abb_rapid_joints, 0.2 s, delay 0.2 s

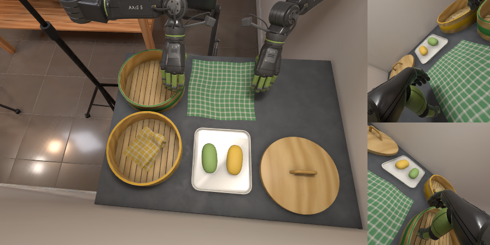R joints 96 9 -88 107 57 -92 90, 442 73 132, 5 0 -100, 99 12 4, 69, tips 15 4 125, 21 89 125, 4 89 125, -12 90 122, -27 91 108. L joints 53 98 -56 138 64 -59 51, 360 340 81, -1 -1 -100, -100 1 1, 70, tips 15 -4 125, 21 -89 125, 4 -89 125, -13 -89 121, -28 -92 108. Torso joints 383. Base. Camera 803 195 742, -31 -11 -94, -22 98 -4
T_ROB_R: MoveAbsJ [95.9,8.9,-87.8,107.3,56.8,-92.3,90.4], vmax, fine, tool0;
T_ROB_R: g_MoveTo 69.4;
T_ROB_R: Set_thumb [15.2,4.3,124.6];
T_ROB_R: Set_index [20.9,88.6,125.0];
T_ROB_R: Set_middle [4.3,88.8,125.2];
T_ROB_R: Set_ring [-12.4,89.6,121.9];
T_ROB_R: Set_little [-27.2,91.1,108.1];
T_ROB_L: MoveAbsJ [52.9,97.5,-56.1,138.2,63.6,-58.8,50.8], vmax, fine, tool0;
T_ROB_L: g_MoveTo 69.9;
T_ROB_L: Set_thumb [14.9,-4.2,124.5];
T_ROB_L: Set_index [21.3,-89.3,125.0];
T_ROB_L: Set_middle [4.0,-89.0,125.1];
T_ROB_L: Set_ring [-12.7,-89.3,121.3];
T_ROB_L: Set_little [-27.6,-91.6,108.4];
Set_torso [383.1];
Set_base [0.0,0.0,0.0];

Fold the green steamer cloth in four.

T_ROB_R: MoveAbsJ [91.9,-1.5,-89.6,105.2,54.7,-92.4,94.0], vmax, fine, tool0;
T_ROB_R: g_MoveTo 68.9;
T_ROB_R: Set_thumb [15.3,4.7,124.4];
T_ROB_R: Set_index [20.9,88.8,125.0];
T_ROB_R: Set_middle [4.3,89.0,125.3];
T_ROB_R: Set_ring [-12.4,89.2,121.7];
T_ROB_R: Set_little [-27.1,91.2,108.1];
T_ROB_L: MoveAbsJ [52.9,97.6,-56.2,138.5,63.1,-58.5,51.0], vmax, fine, tool0;
T_ROB_L: g_MoveTo 70.0;
T_ROB_L: Set_thumb [15.0,-3.9,124.4];
T_ROB_L: Set_middle [4.1,-89.0,125.1];
T_ROB_L: Set_ring [-12.7,-89.5,121.3];
T_ROB_L: Set_little [-27.6,-91.8,108.4];
Set_base [-0.1,-0.1,0.0];
